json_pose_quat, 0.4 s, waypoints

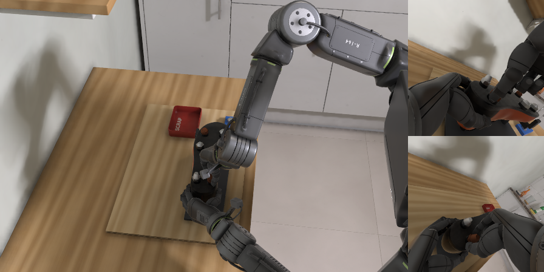R 518 -63 151, -1 0 -100, 60 -80 0, 9, tips 14 23 104, 13 53 105, 5 36 62, -8 34 56, -18 33 50. L 532 -58 107, -1 -97 -26, -100 1 0, 59, tips 13 -5 105, 17 -77 106, 4 -76 105, -11 -75 102, -23 -73 92. Base. Camera 408 816 1118, 10 -72 -68, -99 -14 0
{"right": {"position": [0.518, -0.063, 0.151], "rotation": [0.000, 0.949, 0.316, -0.005], "gripper": 0.009, "thumb": [0.014, 0.023, 0.104], "index": [0.013, 0.053, 0.105], "middle": [0.005, 0.036, 0.062], "ring": [-0.008, 0.034, 0.056], "little": [-0.018, 0.033, 0.050]}, "left": {"position": [0.532, -0.058, 0.107], "rotation": [0.432, 0.559, -0.562, 0.429], "gripper": 0.059, "thumb": [0.013, -0.005, 0.105], "index": [0.017, -0.077, 0.106], "middle": [0.004, -0.076, 0.105], "ring": [-0.011, -0.075, 0.102], "little": [-0.023, -0.073, 0.092]}, "base": [0.000, 0.000, 0.000]}

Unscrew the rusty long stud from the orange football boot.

{"right": {"position": [0.518, -0.061, 0.151], "rotation": [-0.001, 0.670, 0.742, -0.002], "gripper": 0.000, "thumb": [0.014, 0.042, 0.098], "index": [0.016, 0.034, 0.098], "middle": [0.006, 0.036, 0.057], "ring": [-0.008, 0.034, 0.052], "little": [-0.017, 0.033, 0.047]}, "left": {"position": [0.533, -0.058, 0.107], "rotation": [0.428, 0.564, -0.565, 0.424], "gripper": 0.045, "thumb": [0.015, -0.035, 0.100], "index": [0.018, -0.061, 0.106], "middle": [0.004, -0.066, 0.104], "ring": [-0.011, -0.071, 0.102], "little": [-0.024, -0.074, 0.092]}}
